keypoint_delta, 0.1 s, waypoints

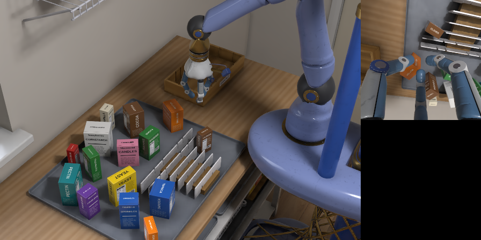R 70 1071 1380, 1 100 1, -78 2 -62, 23, tips 0 -22 146, 16 9 146, -16 9 146. Base. Camera 1273, 1 65 76, 100 -1 0

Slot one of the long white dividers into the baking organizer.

R479514476492501492508500508t500503500i500501500m500500501 B500500500
